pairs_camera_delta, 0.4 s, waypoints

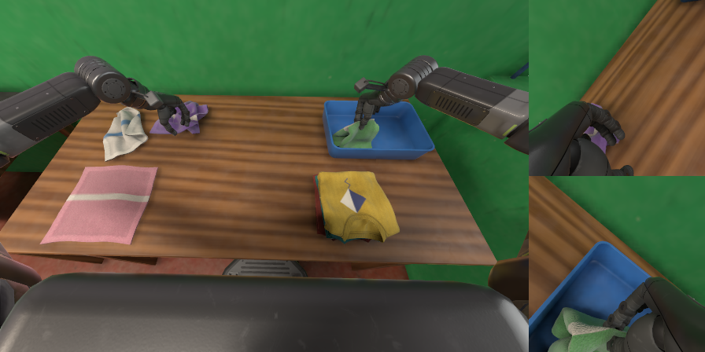R 328 -185 647, 0 63 78, 2 -78 63, 2, tips 8 31 125, 24 45 124, 6 51 126, -10 43 56, -22 42 51. L -271 -157 592, 0 57 82, -43 74 -52, 33, tips 15 -23 124, 23 -71 125, 6 -71 125, -10 -41 66, -21 -39 60. Base. Camera 564, 0 -50 -87

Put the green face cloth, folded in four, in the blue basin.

R: position x=+1 y=-15 z=+38 rotation rx=-7.9 ry=-0.1 rz=+0.0 grip=-2 thumb thumb_x=+11 thumb_y=+40 thumb_z=-18 index index_x=-6 index_y=-14 index_z=-7 middle middle_x=-2 middle_y=-19 middle_z=-12 ring ring_x=+0 ring_y=+0 ring_z=+0 little little_x=+0 little_y=+0 little_z=+0 | L: position x=+0 y=+0 z=+0 rotation rx=+0.0 ry=+0.0 rz=+0.0 grip=+1 thumb thumb_x=+0 thumb_y=+0 thumb_z=+0 index index_x=+0 index_y=+0 index_z=+0 middle middle_x=+0 middle_y=+0 middle_z=+0 ring ring_x=+0 ring_y=+0 ring_z=+0 little little_x=+0 little_y=+0 little_z=+0 | base forward=+0 left=+0 turn_left=+0.0
